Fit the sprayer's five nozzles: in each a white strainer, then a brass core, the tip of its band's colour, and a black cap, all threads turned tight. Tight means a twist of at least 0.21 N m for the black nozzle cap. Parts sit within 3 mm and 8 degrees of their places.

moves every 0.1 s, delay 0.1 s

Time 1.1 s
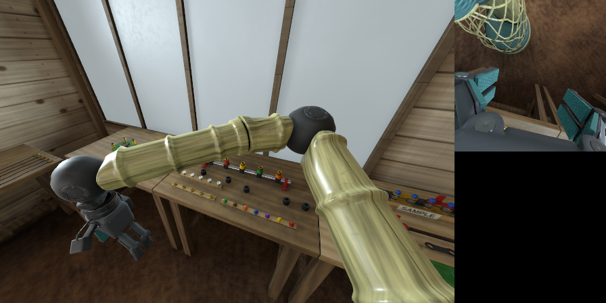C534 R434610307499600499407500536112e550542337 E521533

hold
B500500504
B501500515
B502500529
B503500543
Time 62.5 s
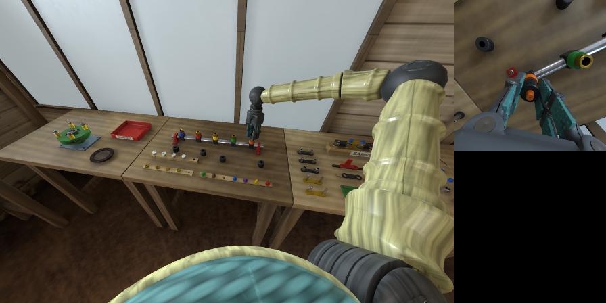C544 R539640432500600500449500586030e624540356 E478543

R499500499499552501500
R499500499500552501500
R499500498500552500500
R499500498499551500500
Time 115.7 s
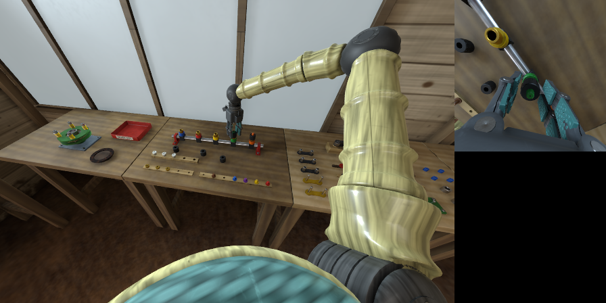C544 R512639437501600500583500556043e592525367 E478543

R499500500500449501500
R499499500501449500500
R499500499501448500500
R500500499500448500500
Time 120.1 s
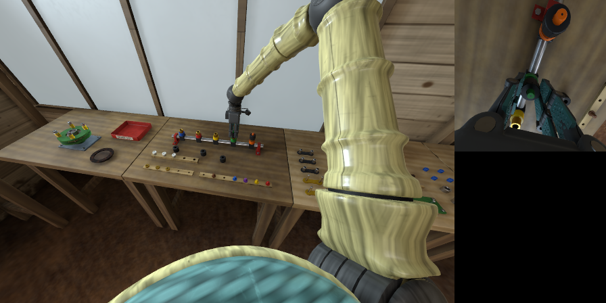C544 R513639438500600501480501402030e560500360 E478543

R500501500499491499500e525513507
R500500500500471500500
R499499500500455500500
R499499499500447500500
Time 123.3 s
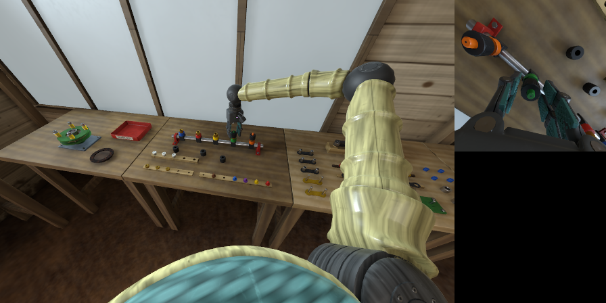C544 R512640437500600500404500472044e605544369 E478543

hold
R499500500500502500480
R499499499500510500500
R499499499500521500500
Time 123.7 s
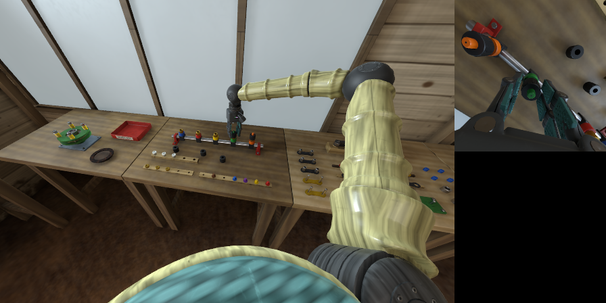C544 R512640437500600500403500475031e604544369 E478543

R500499499500535500500
R500499499500546500500
R500499499500551500500
R500500499500552500500
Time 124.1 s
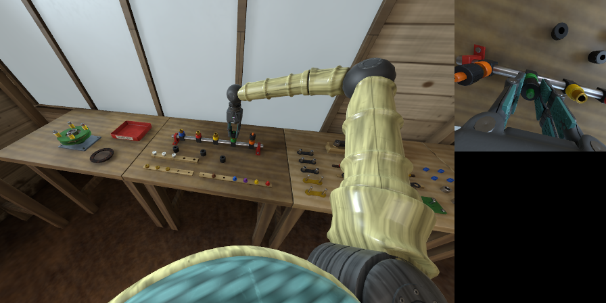C544 R512640437500600500405500531030e603542369 E478543

R500500499499552500500
R500500500499552500500
R499500500499552500500
R499500500500552500500
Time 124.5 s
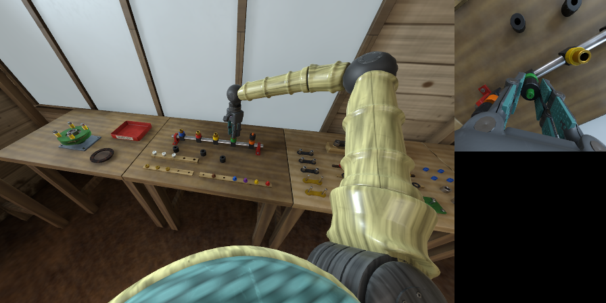C544 R512640437500600500455500589030e601538368 E478543

R499500500499551500500
R499500500499551500500
R499500500499552500500e489484498
R499500500499552500500
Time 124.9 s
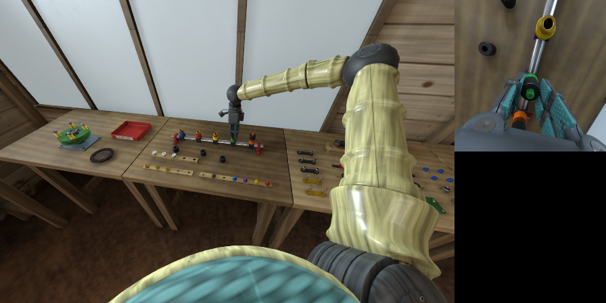C544 R512640437500600500531500595030e599533368 E478543

R499500500500552500500
R499500500500552500500
R499500500499552500500
R499500501499550500500
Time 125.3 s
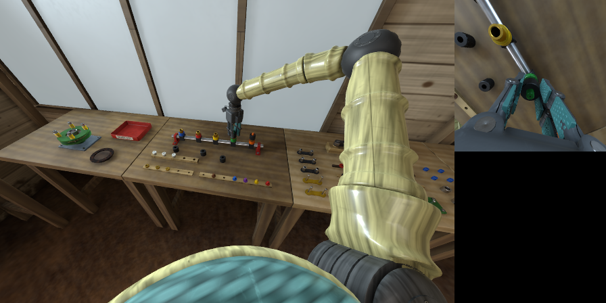C544 R512640437500600500589500545030e594526367 E478543

R500500501500545500500
R500500500500538500500
R500500500500531500500
R500500500500526500500
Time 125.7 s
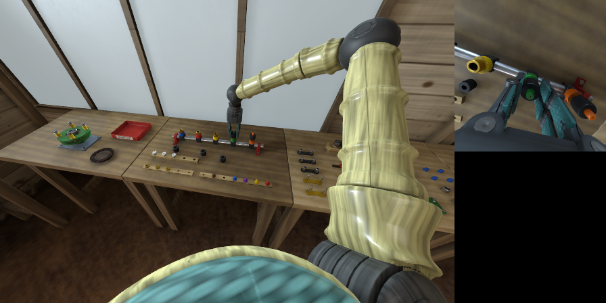C544 R512640437500600500599500483030e589521366 E478543

R500500500500521500500
R500500500500517500500
R500500500500516500500
R500500500500516500500
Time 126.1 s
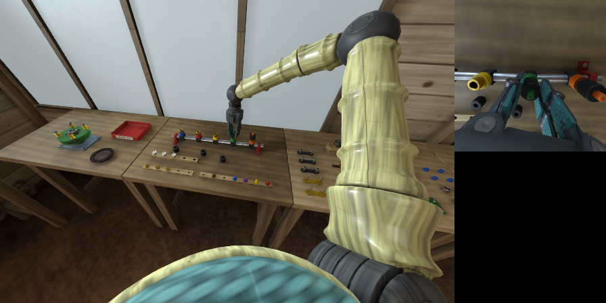C544 R512640437500600500589500454030e586518366 E478543

R500500500500516500500
R500501500500515500500
R500501500500515500500
R500501500500516500500
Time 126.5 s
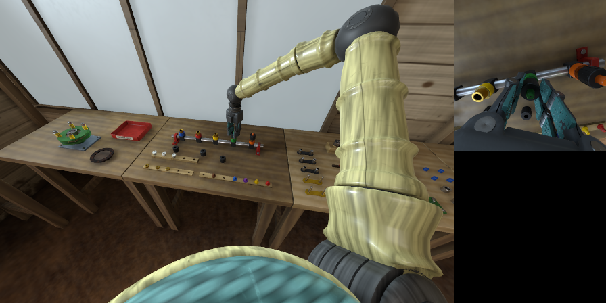C544 R512640437500600500575500434030e583515365 E478543

R500501500500516500500
R500501500500516500500
R501501500500516500500
R501501500500516500500
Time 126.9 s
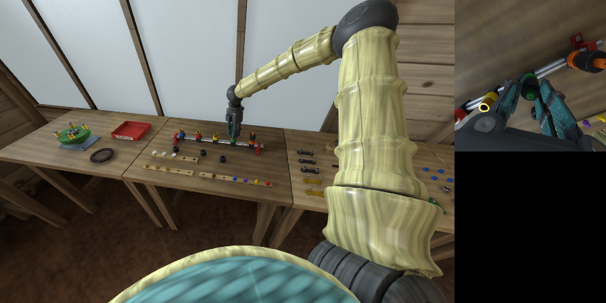C544 R512640437500600500557500418030e581513365 E478543

R501501500499516499500
R501501500499516499500
R500501500500516500500
R500501500500516500500
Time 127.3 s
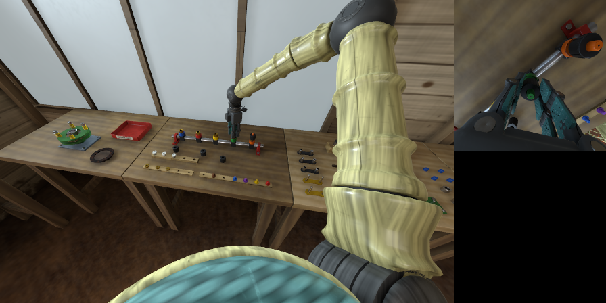C544 R512640437500600500535500406030e578511364 E478543

R501501500499516499500
R501501500499515499500
R501501499500515500500e488493498
R501501499500516500500
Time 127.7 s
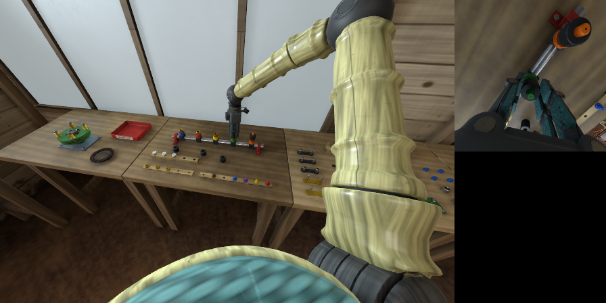C544 R512640437500600500512500401030e574508363 E478543

R501501499499516499500
R501501499499516499500
R500501499500517499500
R499500500500494500500
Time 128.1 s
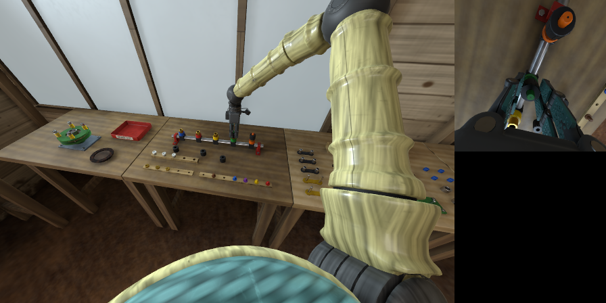C544 R512640437500600500489500401031e570506362 E478543

hold
hold
hold
hold
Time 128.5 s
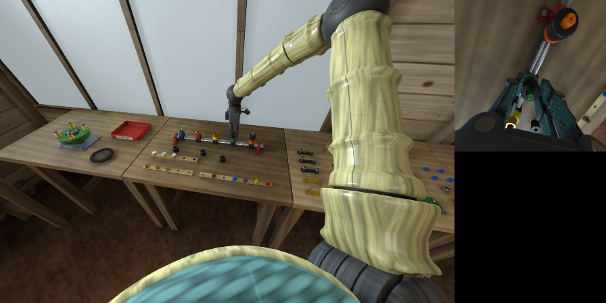C544 R512640437500600500496500400030e570506363 E478543

R500500500500504500500
R500500500500508500500
R500500500500510500500
R500500500500509500500
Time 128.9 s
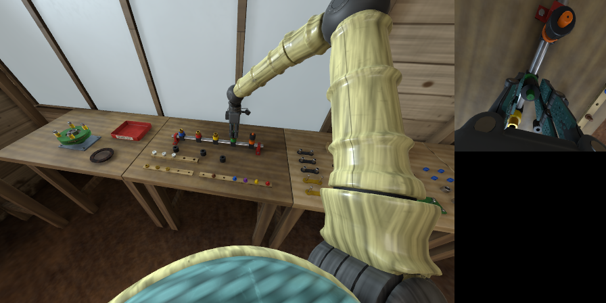C544 R512640437500600500490500400030e570506362 E478543

R500500500500506500500
hold
hold
R500499500500502500514
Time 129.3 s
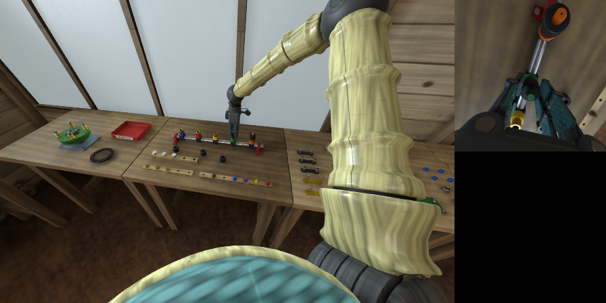C544 R512640437500600500485500401030e569505362 E478543

R500498500
hold
R499497499
R499493499
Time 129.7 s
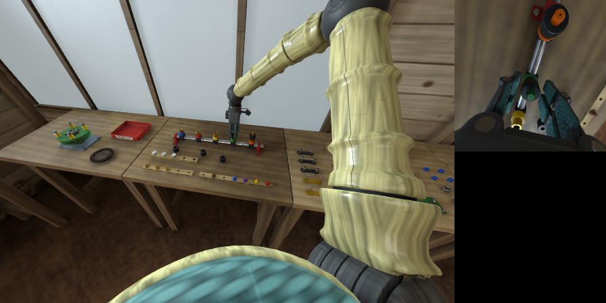C544 R512639437500600500483500401044e569505362 E478543

R499488500
R500481500
R497476498500499500500
R481476493500492500500
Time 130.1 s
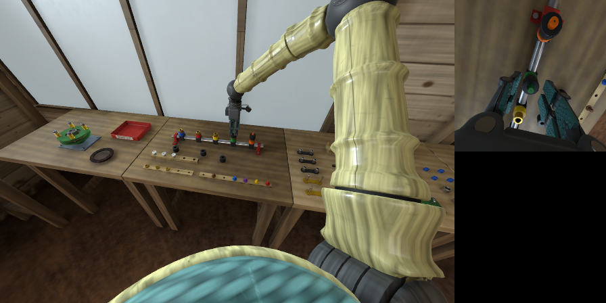C544 R512633437500600500483500401044e570502360 E478543

R464480488500486499500
R454488486500483499500
R451495485500483500500
R452500485500483500500
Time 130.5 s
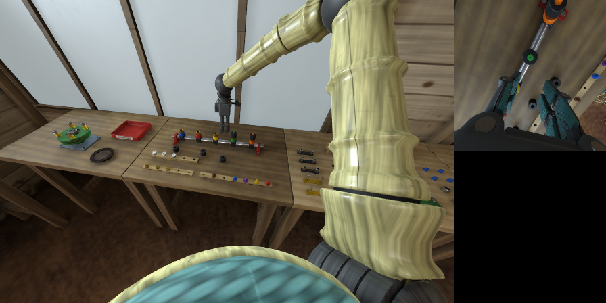C544 R497626433500600500504500400044e565499358 E478543

R453502485500483500500
R452505485500483501500
R451507485500483501500e471507506
R452509485500483500500
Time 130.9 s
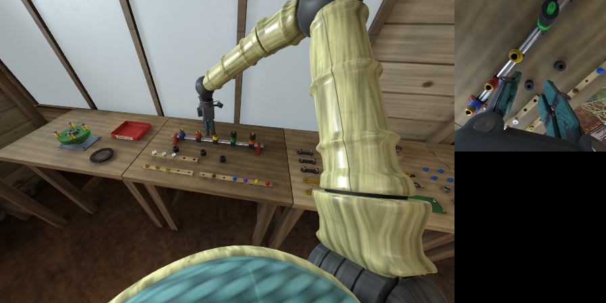C544 R475627426500600500529500404044e554501361 E478543

R453511485500483500500
R454513485500483501500
R454514486500483501500
R455517486500483501500
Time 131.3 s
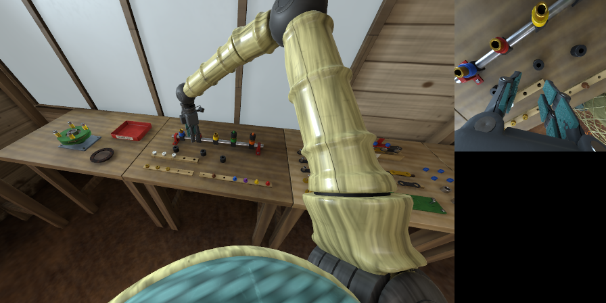C544 R455633420500600500553500415044e540506364 E478543

R456519486500483500500
R459521487501483500500
R463522489501483501500
R471522491500483501500
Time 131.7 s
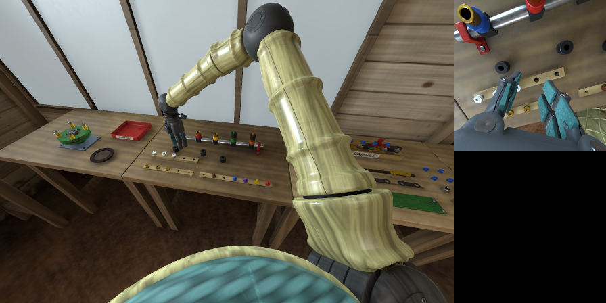C544 R436642414500600500573500432044e526515367 E478543

R479520493500483501500
R486516496500483501500
R492511497500484500500
R497507498500489500500
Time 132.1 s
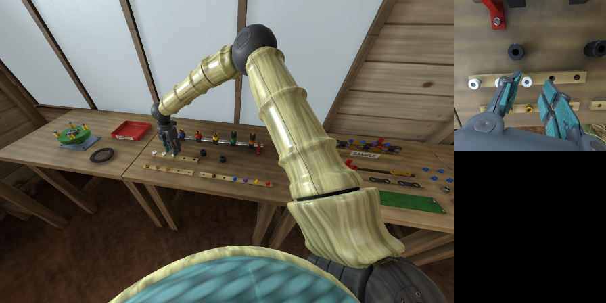C544 R427650411500600500588500453044e520524369 E478543

R499503500501493501500
R499501500
R500500499500499500500
hold
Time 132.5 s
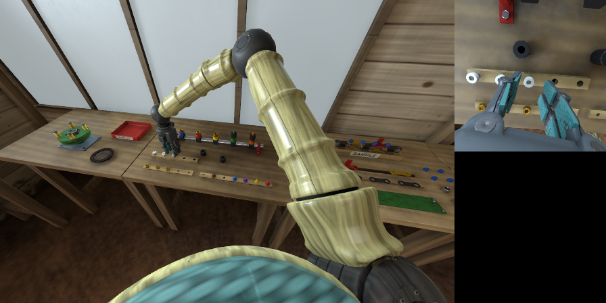C544 R427651411499600500592501462044e519526370 E478543

hold
hold
R499503501
R498506502500501500500
R499510502
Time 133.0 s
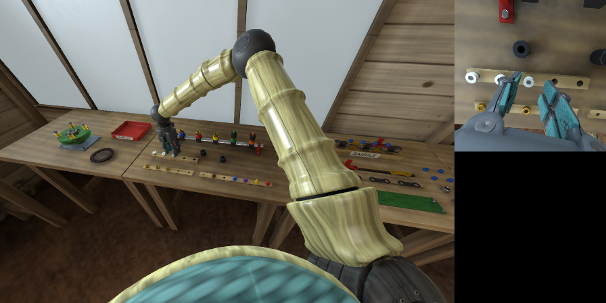C544 R427652411500600500592500462044e519527371 E478543

R499512501
R500509500
R500505500
hold
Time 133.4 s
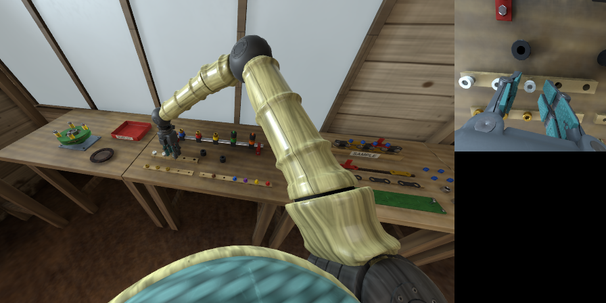C544 R426656412500600500592500461044e518530371 E478543

hold
R500499500500500500470
hold
R500500500e497498498
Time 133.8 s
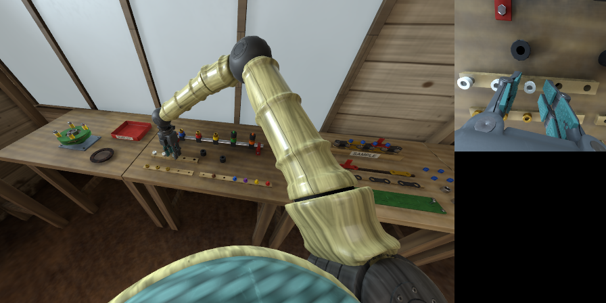C544 R426656412500600500592500461040e518530372 E478543

hold
hold
hold
R500496500
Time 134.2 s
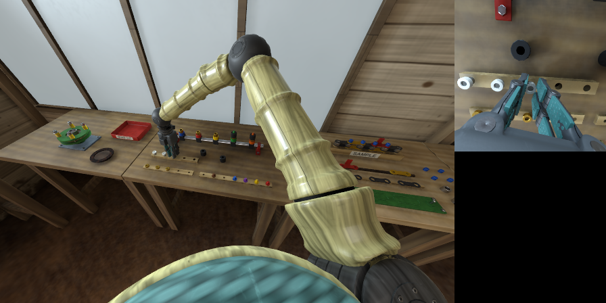C544 R426656412500600500592500461019e517529371 E478543

R500490500
R500481499
R502474500
R510466504500498500500
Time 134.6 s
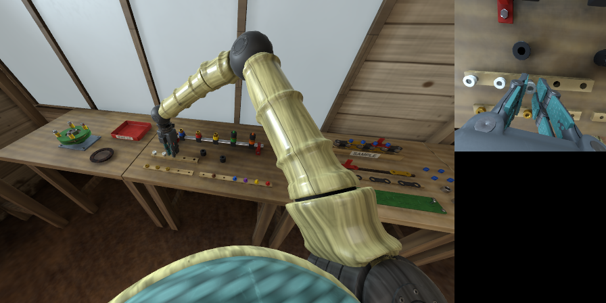C544 R426652412500600500592501461019e518526370 E478543

R519461509500497500500
R528463514500497500500
R533468517499496500500
R537474519499496499500
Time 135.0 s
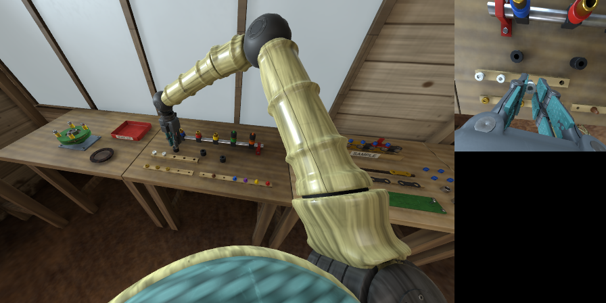C544 R434636416499600501593501464019e529518369 E478543

R539479520500497499500
R541483521500497500500
R542486521500496500500
R544491522500496499500e532498499
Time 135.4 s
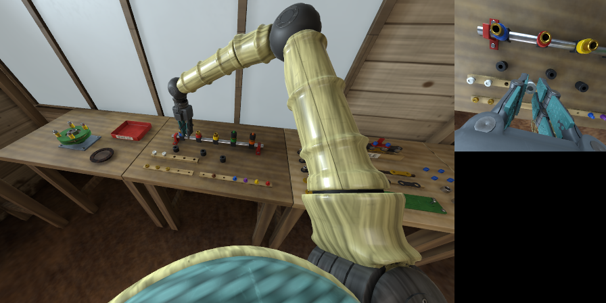C544 R451626425499600500595501469019e545515369 E478543

R544494523500497499500e531499499
R543498522500497500500e532504501
R542502521500496500500e530506501
R537506519500496500500
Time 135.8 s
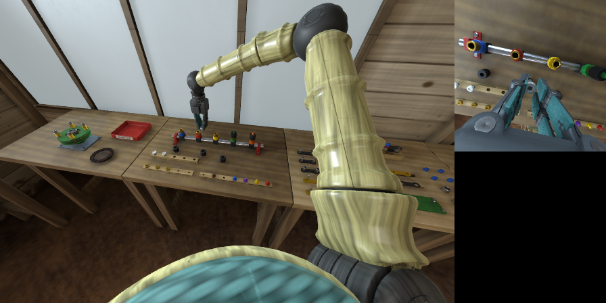C544 R471624434499600500597500475019e560515369 E478543

R529508515500497500500
R519509509500497499500
R510508505501497499500
R505505503501498500500
